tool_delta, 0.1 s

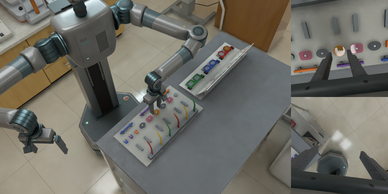R -491 1051 479, 0 100 0, -100 0 6, 128. L -27 1266 814, 0 100 0, -69 0 -72, 46. Base. Camera 1316, -5 81 58, 100 7 0

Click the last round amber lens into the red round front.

L500500507500500500500 B500500500
